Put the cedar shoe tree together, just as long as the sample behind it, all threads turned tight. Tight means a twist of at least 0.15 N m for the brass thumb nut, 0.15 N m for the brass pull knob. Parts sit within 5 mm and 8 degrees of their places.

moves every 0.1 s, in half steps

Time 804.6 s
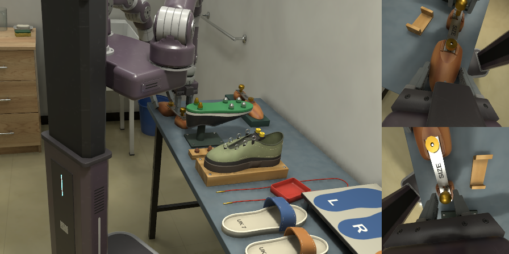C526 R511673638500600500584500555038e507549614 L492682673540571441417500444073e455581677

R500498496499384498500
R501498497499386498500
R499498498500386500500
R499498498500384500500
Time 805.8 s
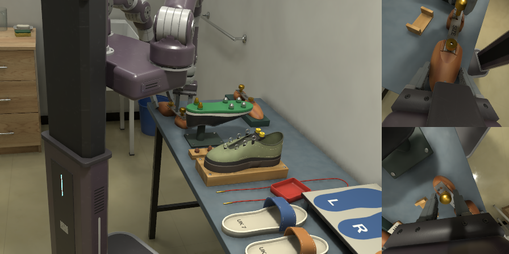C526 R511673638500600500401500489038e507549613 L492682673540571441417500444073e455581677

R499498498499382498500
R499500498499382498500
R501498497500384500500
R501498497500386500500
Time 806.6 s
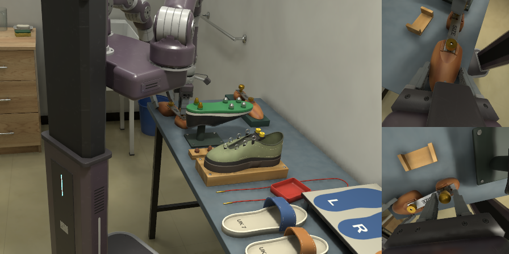C526 R510673637500600500533500405038e506549613 L492682673540571441417500444073e455581677

R501498497500386500500
R501500497499384498500
R501498497501392497500
R499498498502434499500
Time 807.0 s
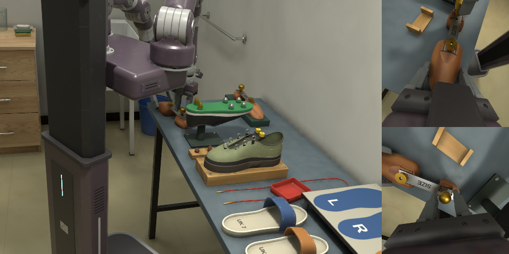C526 R511673638501600500591500459038e506549613 L492682673540571441417500444073e455581677

R499498498500478500500
hold
hold
R501498497501550502462
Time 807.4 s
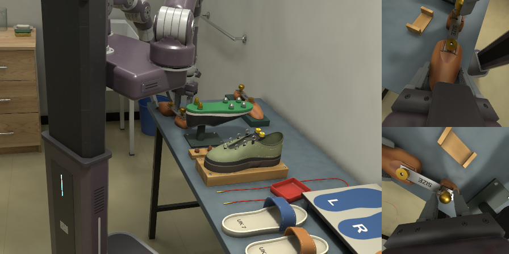C526 R511673638500600500591500458035e506549614 L492682673540571441417500444073e455581677

R501498497501600502500
R501500497500616500500
R500500496500616500500
R500500496501616502500
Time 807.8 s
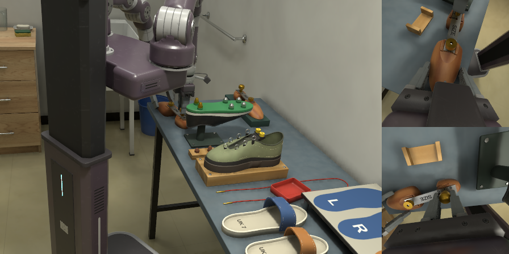C526 R511673638500600500526500403026e506549614 L492682674540571441417500444073e455581677

R500500496501616502500
R500500496501616502500
R498500496501616502500
R498500496499618503500
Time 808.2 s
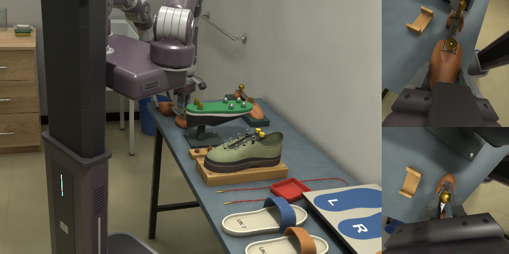C526 R511673638500600500441500419026e506549614 L492682673540571441417500444073e455581677

R501500497499616503500
R501500497500614500500
R501500497500614500500
R501500497501616502500
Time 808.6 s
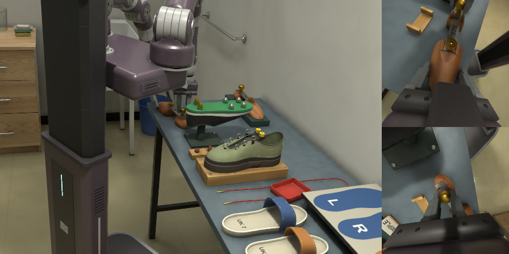C526 R511673638500600500400500495026e506549614 L492682673540571441417500444073e455581677

R499500498501616502500
R498500496501614502500
R498500496501616502500
R499500498501616502500
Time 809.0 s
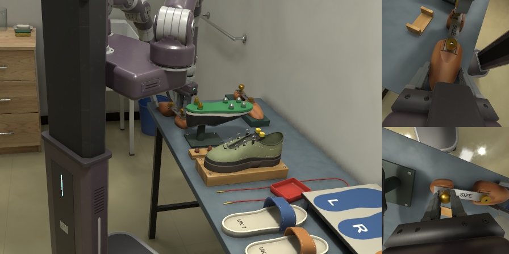C526 R511673637501600500433501574026e506549614 L492682673540571441417500444073e455581677

R499500498501616502500
R499500498501616502500
R499500498503616501500
R499500498503616501500
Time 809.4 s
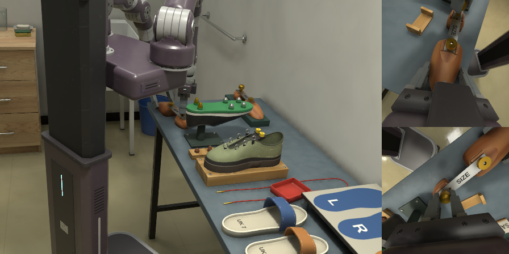C526 R511673637501600499516501599026e506549614 L492682673540571441417500444073e455581677

R499500498503614501500
R499500498503614501500
R499500498503616501500
R500500500503616501500
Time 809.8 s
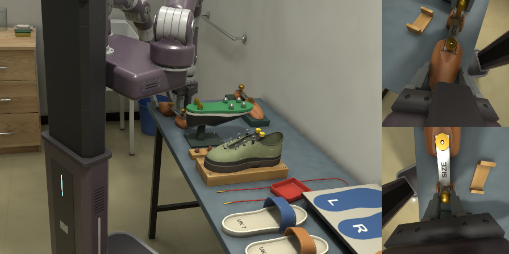C526 R511673637500600500586500550026e507549614 L492682673540571441417500444073e455582677

R500500500503608501500
R500500500502566499500
R500500500500522500500
hold
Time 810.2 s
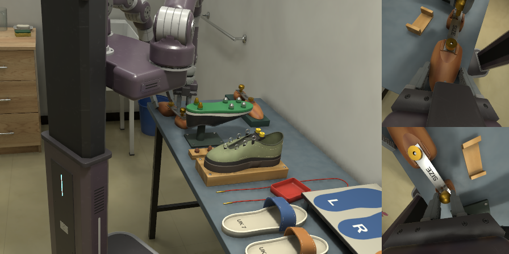C526 R511673637500600499599500511026e507549614 L492682673540571441417500444073e455582677

hold
R499500498502448499512
R499500498502400499500
R499500498502382499500
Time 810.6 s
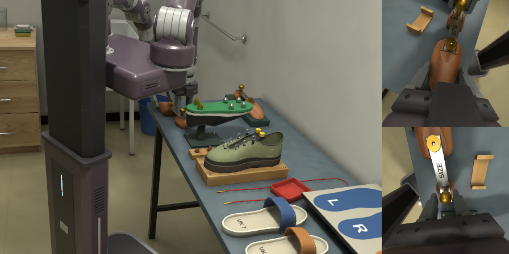C526 R510673637500600500583500556038e507549614 L492682674540571441417500444073e455582677

R502498499500384500500
R501496497499384498500
R499498498501384497500
R499498498502384499500
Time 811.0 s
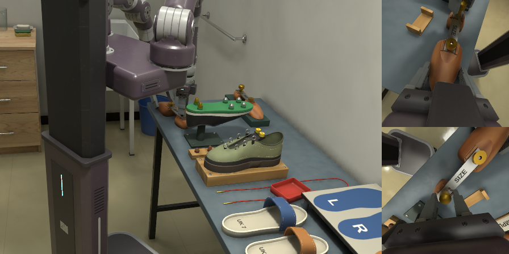C526 R510673638500600500509500600038e506549614 L492682673540571441417500444073e455581677

R501498497500384500500
R501498497499384498500
R499498498499386498500
R499498498500384500500
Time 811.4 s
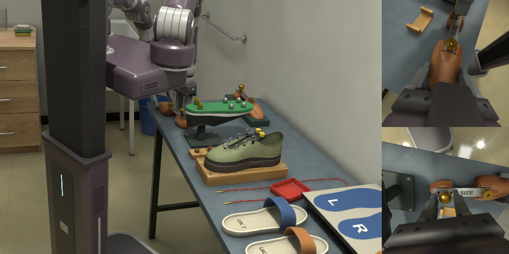C526 R510673638500600500428500570038e506549614 L492682673540571441417500444073e455581677

R501498497500382500500
R501498497499384498500
R501498497501386497500
R499500498502384499500
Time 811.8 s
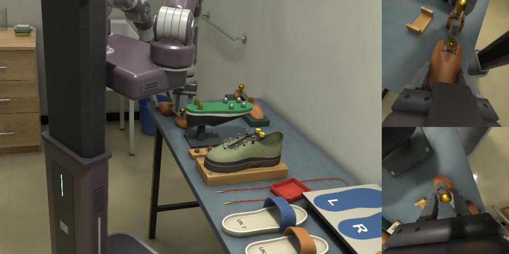C526 R511673638500600500401500488038e506549614 L492682673540571441417500444073e455581677

R499500498500384500500
R501498497499384498500
R501498497499384498500
R499498498499386498500
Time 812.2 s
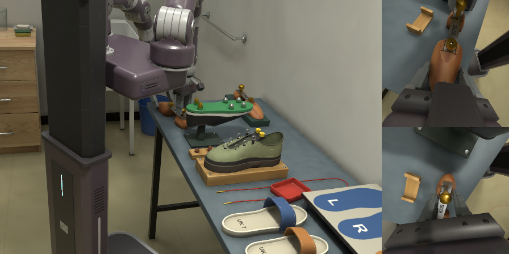C526 R511673638500600500447500415038e507549614 L492682673540571441417500444073e455581677

R499498498502386499500
R501498497502384499500
R500498496500384500500
R500498496499384498500
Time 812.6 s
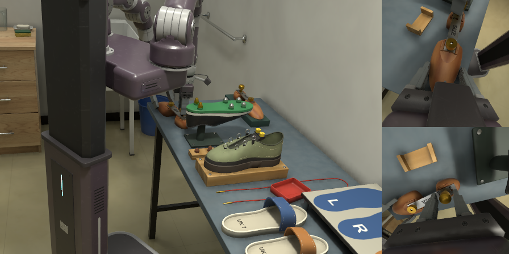C526 R511673637500600500532500405038e507549614 L492682673540571441417500444073e455581677

R501498497501384497500
R499498498502384499500
R499498498500394500500
R501498497500434500500
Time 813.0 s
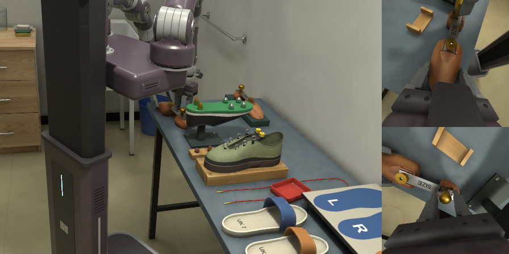C526 R511673637500600500591500458038e506549614 L492682673540571441417500444073e455581677

R501500497500478500500
hold
R499498498
hold
hold
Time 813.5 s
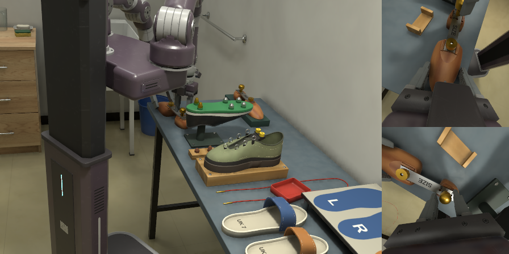C526 R511673638500600500593500462038e507549614 L492682673540571441417500444073e455581677

R501498497500550500462
R501498497501598502500
R499498498501612502500
R499500498500616500500
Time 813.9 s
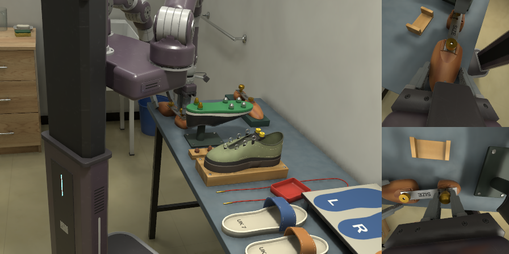C526 R511673637500600500556500417026e507549614 L492682673540571441417500444073e455581677

R499500498500616500500
R499500498501616502500
R499500498501616502500
R499500498501614502500
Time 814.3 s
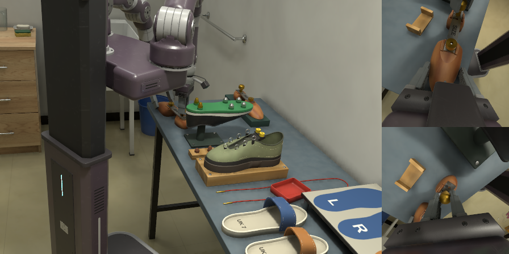C526 R511673637500600499460500408026e506549614 L492682673540571441417500444073e455582677

R499500498503616501500
R499500498503616501500
R499500498501616502500
R501500497501616502500
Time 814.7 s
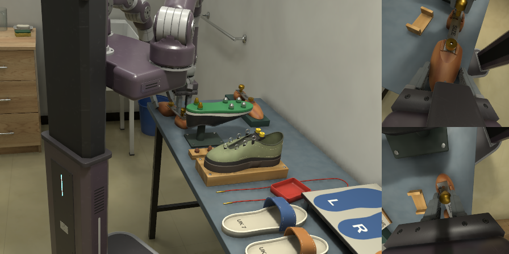C526 R511673637500600500404500474026e507549614 L492682673540571441417500444073e455582677

R501500497501616502500
R499500498501616502500
R499500498501618502500
R499500498501616502500
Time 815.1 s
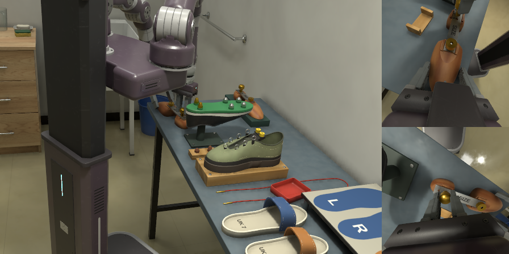C526 R511673637500600500413501549026e506549614 L492682673540571441417500444073e455582677

R499500498501616502500
R499500498501616502500
R501500497503616501500
R501500497503614501500
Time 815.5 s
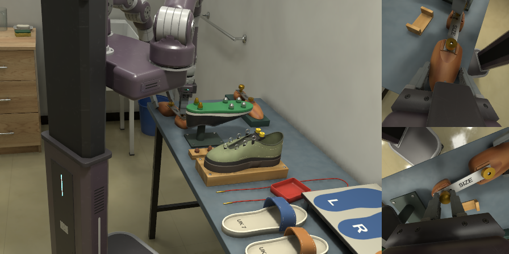C526 R511673637500600499483501599026e506549614 L492682673540571441417500444073e455581677

R501500497501616502500
R501500497501616502500
R499500498503616501500
R499500498502616499500
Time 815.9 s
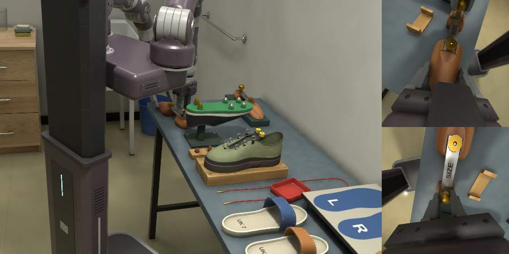C526 R510673638500600500574500567026e507549614 L492682673540571441417500444073e455581677

R501500497500616500500
R501500497501608502500
R501498497502566499500
R501498497502522499500
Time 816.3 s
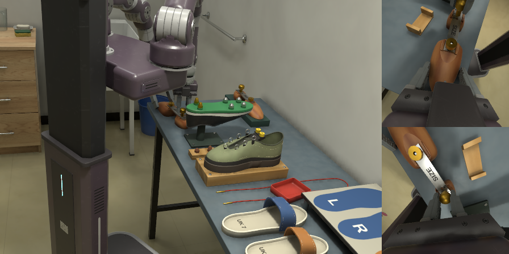C526 R511673638500600500599500511026e507549614 L492682673540571441417500444073e455581677

R501498497500504500500
hold
hold
R499498498502452499512
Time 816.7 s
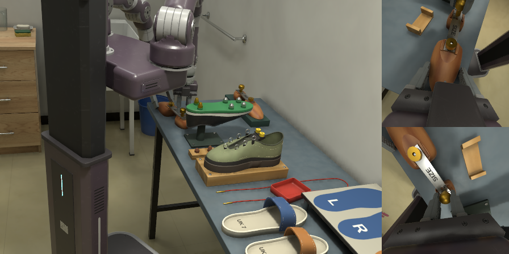C526 R511673638500600500599500515029e507549614 L492682673540571441417500444073e455581677

R499498498502406499500
R501498497499392498500
R501498497499392498500
R498500496500392500500
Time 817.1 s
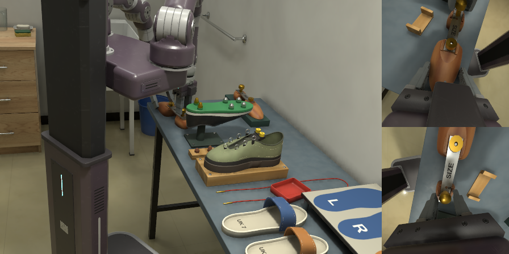C526 R511673638500600500564500576038e507549614 L492682673540571441417500444073e455581677

R498500496500392500500
R501498497502392499500
R501498497502390499500
R501498497499392498500
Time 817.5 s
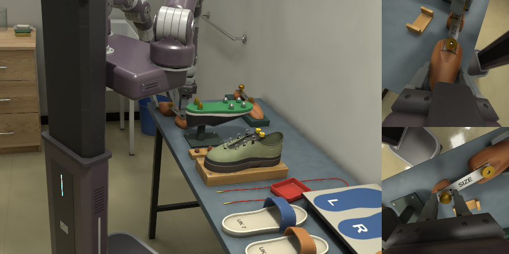C526 R511673637500600500476500597038e507549614 L492682673540571441417500444073e455581677

R499498498499392498500
R499498498500392500500
R501498497500392500500
R501498497499392498500
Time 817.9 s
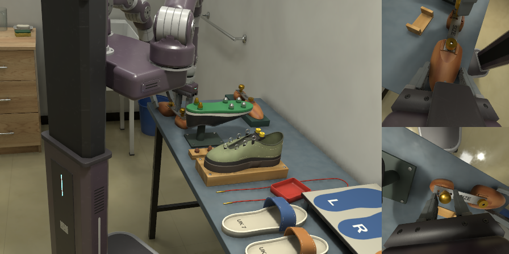C526 R511673638500600500418500557038e507549614 L492682673540571441417500444073e455581677

R498500496501390497500
R498500496500390500500
R501498497500392500500
R501498497499392498500
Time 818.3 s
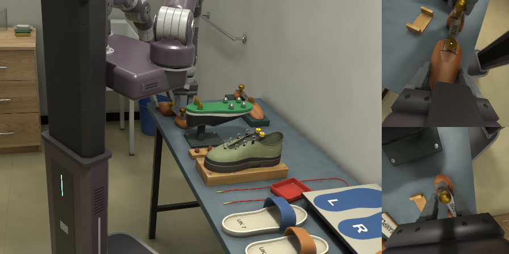C526 R511673638500600500406500467038e507549614 L492682673540571441417500444073e455581677

R501498497501392497500
R499498498502392499500
R498498496500392500500
R501498497499390498500
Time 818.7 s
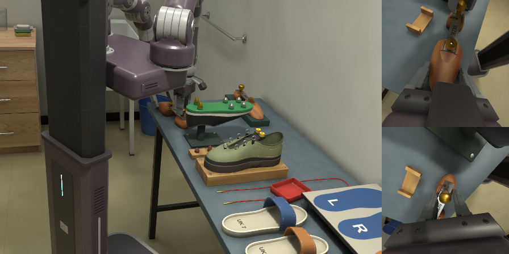C526 R510673638500600500462500408038e507549614 L492682673540571441417500444073e455581677

R501498497499390498500
R500500496500392500500
R499500498502400499500
R499498498502438499500
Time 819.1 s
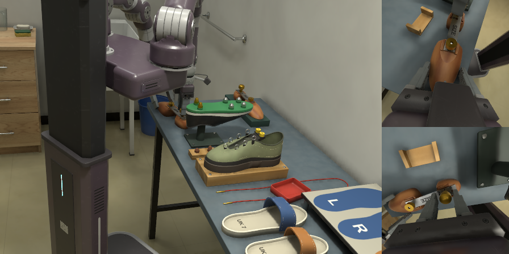C526 R511673638500600500536500407038e507550614 L492682673540571441417500444073e455581677

R501498497500478500500
hold
hold
R499498498500544500462 L499498498500500500495
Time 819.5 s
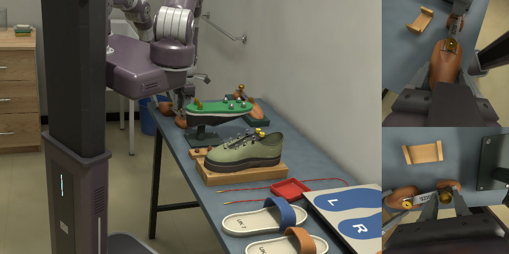C526 R511673638500600500540500408038e507550614 L492682673540571441417500444073e455581677

R499498498500586500500
R499498498500600500500
R499498498501600502500 L501498497
R499498498501602502500 L501498497500500500497
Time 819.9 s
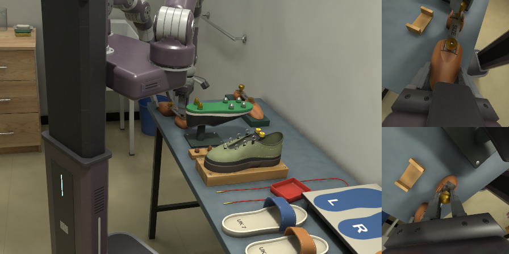C526 R511673638500600500471500404026e507549614 L492682674540571441417500444070e455582677

R501498497501602502500
R499498498501600502500
R499498498500602500500
R499498498500600500500
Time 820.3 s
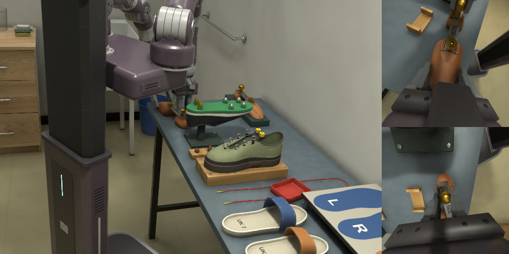C526 R511673638501600500408501462026e506549614 L492682674539570441417500444070e455582677

R499498498501600502500
R499498498501600502500
R499498498501600502500
R499498498502600504500
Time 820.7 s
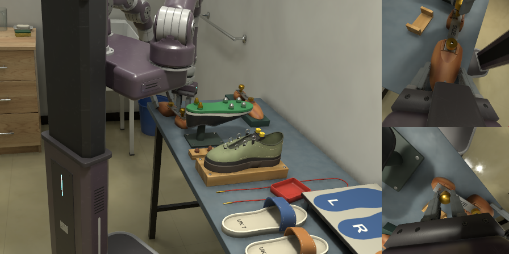C526 R511673637501600499407501536026e506550614 L492682674539570441417500444070e455582677

R499498498502600504500
R499498498501602502500
R499498498503602501500
R499498498503600503500
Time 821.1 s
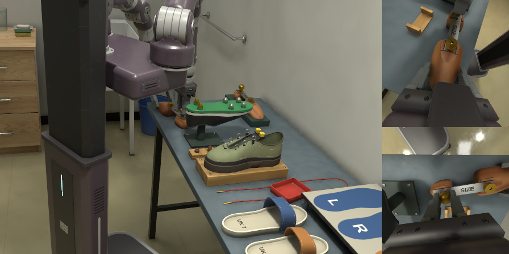C526 R511673637501600499459501591026e506550614 L492682674539570441417500444070e455582677

R499498498503600503500
R499498498503602501500
R499498498503602501500
R499498498501604502500
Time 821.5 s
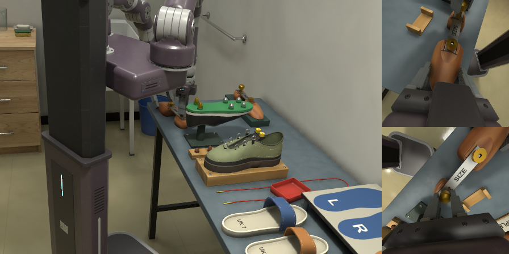C526 R511673637500600500523500597027e506549614 L492682674539571441417500445070e455582677

R500498500501604502500
R501498502500604500500
R503498501502604499500
R503498501502602499500
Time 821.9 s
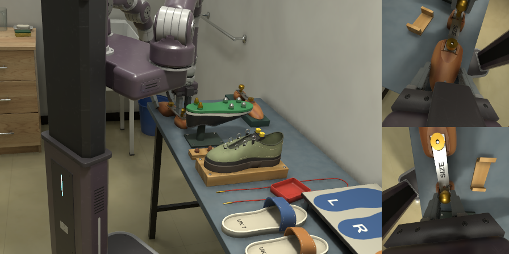C526 R510673637500600500589500545027e507550614 L492682674540571441417500444070e455582677

R503498501502596499500
R502498499502562499500
hold
hold
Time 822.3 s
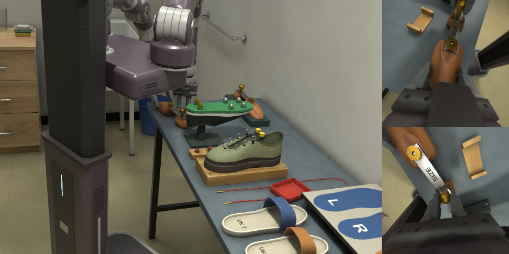C526 R511673637500600500600500510026e506549614 L492682674540570441417500444070e455582677

R502498499500502500500
hold
hold
R500498500500502500520 L500498496500500500524
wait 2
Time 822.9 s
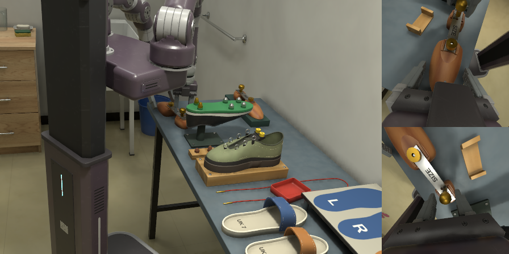C526 R511673638500600500600500509046e507550614 L492682673540570441417500444094e455582677

R500498496
R500496496 L499496498
R501488497503500501500e500496485 L496490502e499500498
R501476497504500500500 L496480506e495488502
